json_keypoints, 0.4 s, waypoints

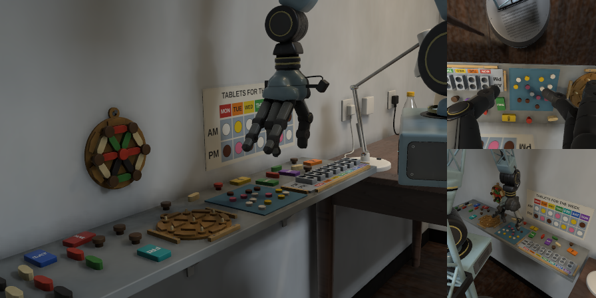R 423 -109 139, -1 1 -100, 36 93 0, 85, tips 0 -56 176, 30 123 159, 0 52 178, -30 123 159. Camera 169 947 340, 37 -91 -19, -93 -37 -4
{"arm": {"points": [424.8, -109.8, 259.0, 404.6, -158.1, 138.9, 442.4, -60.1, 139.0], "thumb": [0.0, -56.0, 176.1], "index": [30.3, 122.8, 158.8], "middle": [0.0, 52.3, 177.9], "ring": [-30.3, 122.8, 158.8]}}

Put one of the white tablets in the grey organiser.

{"arm": {"points": [427.1, -116.4, 236.0, 407.9, -142.4, 115.0, 447.9, -83.4, 117.0], "thumb": [0.0, -38.0, 160.4], "index": [30.3, 125.0, 156.6], "middle": [0.0, 34.6, 161.7], "ring": [-30.3, 125.0, 156.6]}}
